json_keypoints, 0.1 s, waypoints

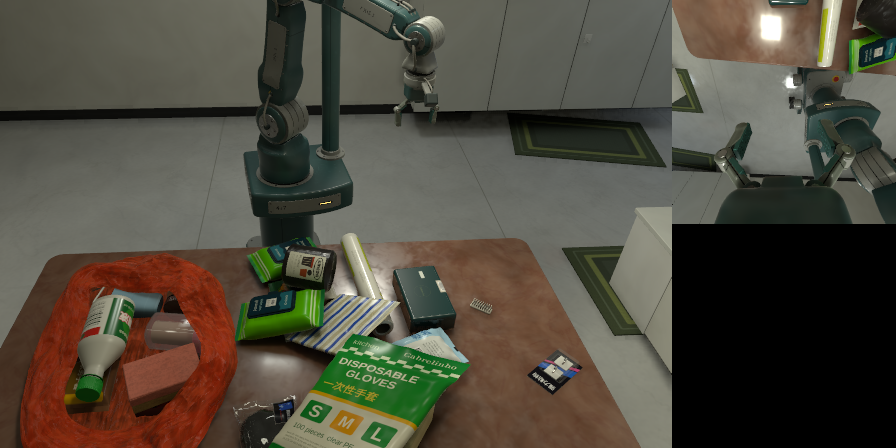R 315 270 358, 0 0 -100, -2 -100 0, 70. Base. Camera 1408 -175 943, -78 19 -60, 22 97 1
{"arm": {"points": [314.9, 269.9, 478.5, 315.6, 314.4, 358.4, 313.8, 224.6, 358.6]}, "base": [0.0, 0.0, 0.000]}

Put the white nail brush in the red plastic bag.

{"arm": {"points": [347.2, 282.7, 456.0, 351.3, 327.0, 335.8, 342.5, 237.6, 336.2]}}
